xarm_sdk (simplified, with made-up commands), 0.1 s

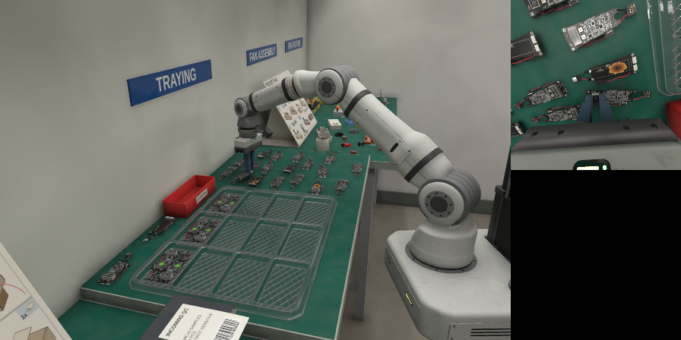R 555 -468 909, 0 1 -100, 52 85 0, 12. Base. Camera 490 873 1410, 3 -93 -35, -100 -2 -3
arm.set_servo_cartesian([554.8, -467.7, 908.8, 179.8, -0.2, 148.5])
arm.set_gripper_position(92)
base.move(0.0, 0.0, 0.0)

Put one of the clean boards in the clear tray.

arm.set_servo_cartesian([560.3, -436.0, 924.6, 179.8, -0.4, 149.0])
arm.set_gripper_position(70)
